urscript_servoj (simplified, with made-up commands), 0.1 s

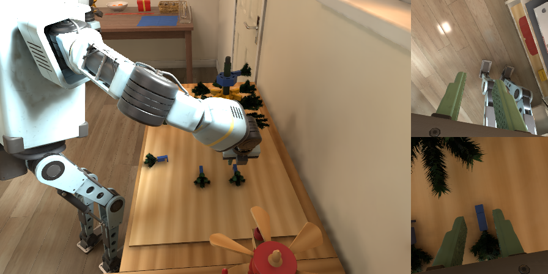R joints 112 102 -130 85 -56 45 -80, 288 -624 73, 33 29 -90, 67 -74 0, 34. L joints 95 61 -78 126 -93 95 66, 377 266 245, 0 0 -100, 3 -100 0, 34. Torso joints 479. Base. Camera -317 -967 700, 62 49 -61, 62 -78 0
right: servoj([1.9508, 1.7867, -2.2737, 1.4895, -0.9781, 0.7927, -1.4047])
right: rq_move(177)
left: servoj([1.6592, 1.0684, -1.3586, 2.2032, -1.6218, 1.6570, 1.1557])
left: rq_move(177)
set_torso([0.479])
set_base([0.000, 0.000, 0.0000])

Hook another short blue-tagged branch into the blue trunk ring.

right: servoj([1.8746, 1.7195, -2.3150, 1.4466, -0.8439, 0.7037, -1.5073])
left: servoj([1.6613, 1.0696, -1.3567, 2.2047, -1.6198, 1.6577, 1.1562])
set_torso([0.478])
set_base([0.000, 0.000, -0.0002])
